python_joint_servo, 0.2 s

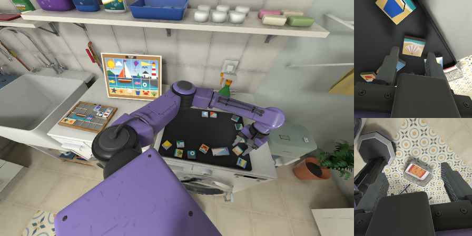R joints 151 -6 -92 82 77 -130 -37, 258 -561 464, 0 0 -100, 0 -100 0, 94. L joints 83 21 88 81 -49 -112 90, 495 54 43, -21 2 -98, -12 -99 0, 48. Torso joints 750. Base. Head 50 52. Camera 98 57 609, 39 47 -79, 77 -64 0
right.servo_j([2.629, -0.107, -1.602, 1.427, 1.344, -2.268, -0.654])
right.gripper.move(0.094)
left.servo_j([1.451, 0.370, 1.536, 1.416, -0.860, -1.957, 1.571])
left.gripper.move(0.048)
torso.move(0.750)
base.move(0.000, 0.000, 0.000)
head.move(0.877, 0.915)

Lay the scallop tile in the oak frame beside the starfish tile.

left.servo_j([1.422, 0.364, 1.539, 1.405, -0.894, -1.944, 1.551])
head.move(0.875, 0.915)
